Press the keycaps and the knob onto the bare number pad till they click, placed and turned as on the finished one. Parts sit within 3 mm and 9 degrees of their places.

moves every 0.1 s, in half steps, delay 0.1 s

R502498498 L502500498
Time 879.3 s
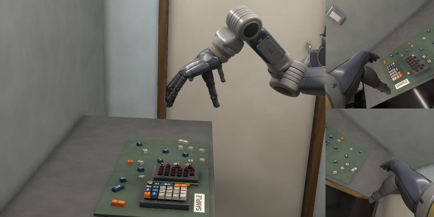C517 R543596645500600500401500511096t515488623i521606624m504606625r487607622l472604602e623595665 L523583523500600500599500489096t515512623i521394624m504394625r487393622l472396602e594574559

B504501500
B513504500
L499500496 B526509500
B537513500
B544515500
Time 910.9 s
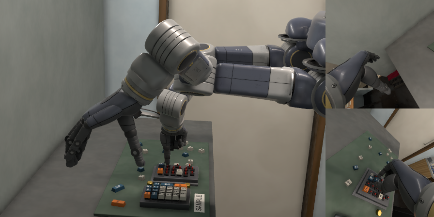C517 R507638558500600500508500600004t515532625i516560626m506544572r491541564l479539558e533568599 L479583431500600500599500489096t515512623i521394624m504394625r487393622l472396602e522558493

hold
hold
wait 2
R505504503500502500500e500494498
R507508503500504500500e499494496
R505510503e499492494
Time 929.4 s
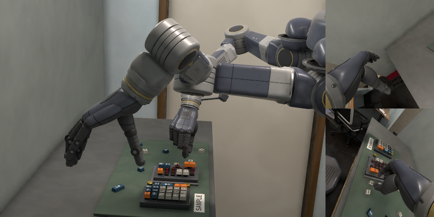C517 R522638577500600499454499411012t515527624i515566626m507544574r490540566l479539559e576559659 L479583432500600500599500489096t515512623i521394624m504394625r487393622l472396602e522558493

R491498595500568500500
R491498595500568500500e555458512
R490500593500568500500e562500519
R492502591500566500500
R491506577500556500500
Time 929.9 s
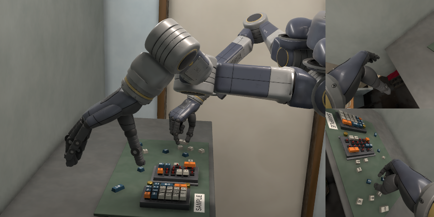C517 R519639603500600499410499456012t515527624i515566626m507544574r490540566l479539559e594553664 L479583432500600500599500489096t515512623i521394624m504394625r487393622l472396602e522558493

R494510560502544500500
R496512535502526500500
R498514513500512500500
R500512502
R502508500
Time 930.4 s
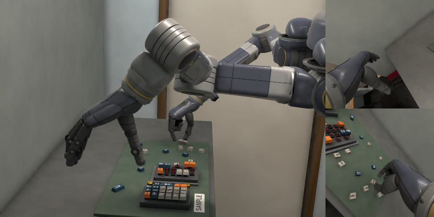C517 R518642611500600499403500477012t515527624i515566626m507544574r490540566l479539559e599561666 L479583432500600500599500489096t515512623i521394624m504394625r487393622l472396602e522558493

hold
hold
hold
R504510497
R506522497502500500500
R506526499
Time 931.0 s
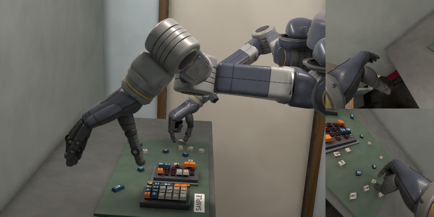C517 R518644611500600500403500477012t515527624i515566626m507544574r490540566l479539559e599564666 L479583432500600500599500489096t515512623i521394624m504394625r487393622l472396602e522558493

R504522499t500504500i501494500
R502516500t500505500i501493500e494510499
R502508500t500505500i501493499
Rt500504500
Rt500501500i500496499
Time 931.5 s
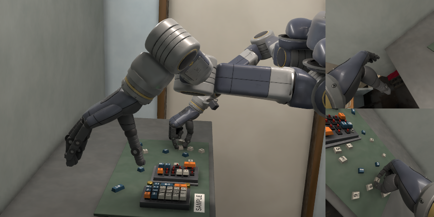C517 R519649611500600500403500477005t515532624i516560626m507544574r490540566l479539559e599567666 L479583432500600500599500489096t515512623i521394624m504394625r487393622l472396602e522558493

Rm500500499r500500499
R502496500m500500498l500500499
R502488498500498500500t500501499i500496499r500500498
R503476493500492500500t500502499
R503464483500476500500
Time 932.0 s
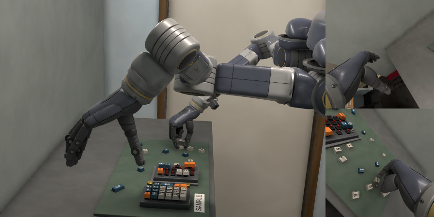C517 R519647611500600500403500476005t515531624i516559626m507544573r490540564l479539558e599564666 L479583432500600500599500489096t515512623i521394624m504394625r487393622l472396602e522558493

R503458471500460500500
R502466467500454500500e456412479
R502476465500454500500e478476492
R502482465500454500500e501544508
R505490459498442500500e502582512
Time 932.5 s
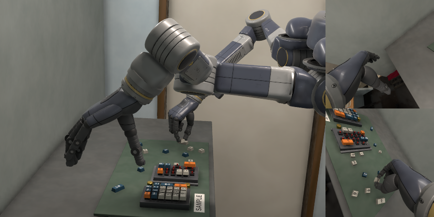C517 R519639603500600501418501442005t515531624i516559626m507544572r490540564l479539558e593553664 L479583431500600500599500489096t515512623i521394624m504394625r487393622l472396602e522558493

R505496448498428500500
R506498440500420500500
R504498440500418500500e436556481
R504500440500418500500e424544471
R506500440500418500500e414534461
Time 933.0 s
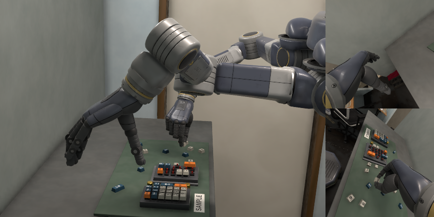C517 R520638589500600500474500403005t515531624i516559626m507544572r490540564l479539558e580570661 L479583432500600500599500489096t515512623i521394624m504394625r487393622l472396602e522558493

R506500442500418500500e408522451
R504498442500418500500e407510444
R504498442500420500500e406510431
R504500442500420502500e414506426
R506500442500420500500e413502412
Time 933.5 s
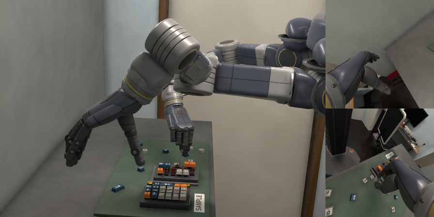C517 R520638573500600500549500413005t515531624i516559626m507544572r490540564l479539558e556574644 L479583432500600500599500489096t515512623i521394624m504394625r487393622l472396602e522558493

R504498442500420500500e420498405
R504498442500420500500e429492399
R504500444500422502500e436484394
R505500450500432502500e452484405
R505500460500444500500e467492419
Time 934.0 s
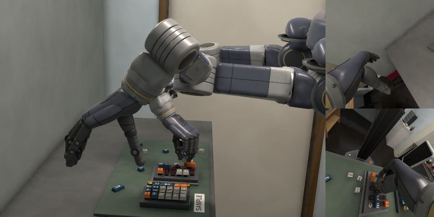C517 R521638557500600500595500469005t515531624i516559626m507544572r490540564l479539558e538571618 L479583431500600500599500489096t515512623i521394624m504394625r487393622l472396602e522558493

R504500477500464500500
R502502489500484500500
R502502500500494500500
hold
R502500502
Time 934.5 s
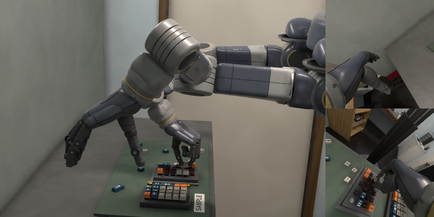C517 R521638552500600500600500493005t515531624i516559626m507544572r490540564l479539558e536571611 L479583431500600500599500489096t515512623i521394624m504394625r487393622l472396602e522558493

hold
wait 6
R503498504
hold
hold
hold
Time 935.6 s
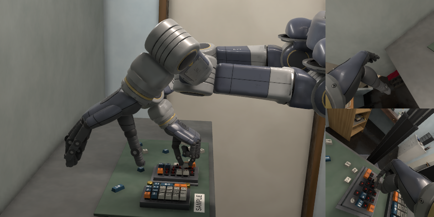C517 R521638553500600500600500492005t515531624i516559626m507544572r490540564l479539558e536571611 L479583431500600500599500489096t515512623i521394624m504394625r487393622l472396602e522558493

R504504501500502502500
R506508501500504502500
R504512501
R502512502
R502510502
R502506500t501502500i500498500
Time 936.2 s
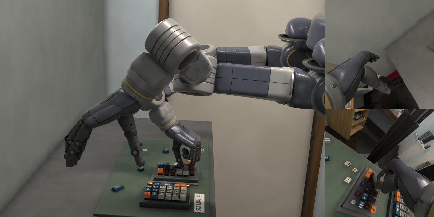C517 R522641553500600500600500491005t515531624i516559626m507544572r490540564l479539558e536573612 L479583431500600500599500489096t515512623i521394624m504394625r487393622l472396602e522558493

Rt500501500i500499500
R502498502t500499500i500501500
R502494502t500497500i500502499
R502490502t500496500i500503500
R503486506
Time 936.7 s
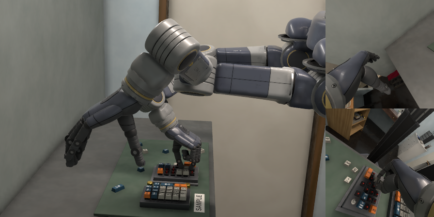C517 R522641552500600500600500491007t515530624i516560625m507544572r490540564l479539558e536572612 L479583431500600500599500489096t515512623i521394624m504394625r487393622l472396602e522558493

R504482511500502500500t500499500i500504500m500500501r500500501
R503482530500506500500t500501500i499503500l500500501
R502488555498510500500t500499500i499504500r500500502e514490546
R500494581498516500500t500490500i499512500m500500501e526488568
R501498597500520500500i500511500e539494580
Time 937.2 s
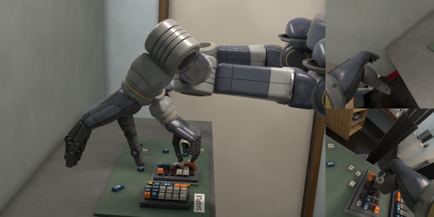C517 R522637561500600500599500485011t515528624i515565626m507544573r490540565l478539559e540570623 L479583431500600500599500489096t515512623i521394624m504394625r487393622l472396602e522558493

R503498605500520500500e545496579
R503498607500518500500e548496573
R503500607502520500500e548496565
R503500605502520498500e549498556
R502498603500520500500e548498550
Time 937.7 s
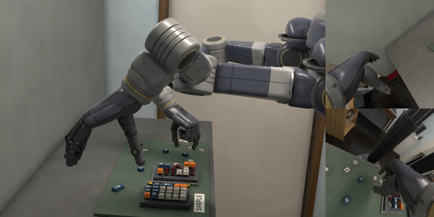C517 R522637590500600500594500466026t515519624i515575626m507544574r490540566l478539559e554569643 L479583432500600500599500489096t515512623i521394624m504394625r487393622l472396602e522557493

R502500603500520500500e549494546
R503500605500520500500e541494537
R502502599500520500500e538498530
R501506583502516500500e528500519
R501512565502512500500
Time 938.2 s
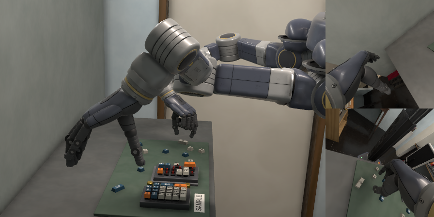C517 R522638618500600499586500449026t515519624i515575626m507544574r490540566l478539559e566567653 L479582432500600500599500489096t515512623i521394624m504394625r487393622l472396602e522557493

R502518536
R500518514500502500500
R500516502
R502510500
hold
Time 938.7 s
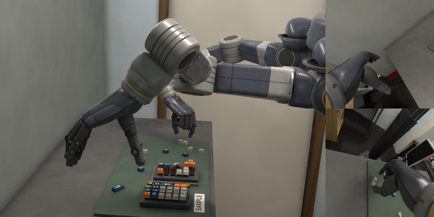C517 R522642625500600500584500446026t515519624i515575626m507544574r490540566l478539559e567570654 L479583432500600500599500489096t515512623i521394624m504394625r487393622l472396602e522558493

hold
R502500500
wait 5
R502498498
hold
R504498497
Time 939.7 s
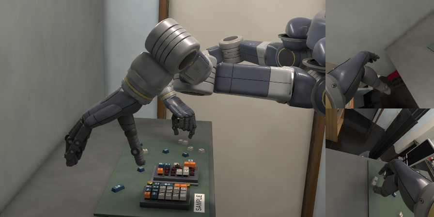C517 R521643625500600500584500446026t515519624i515575626m507544574r490540566l478539559e567570654 L479583432500600500599500489096t515512623i521394624m504394625r487393622l472396602e522558493

hold
hold
R502510498500502502500
R503522495
R506526497
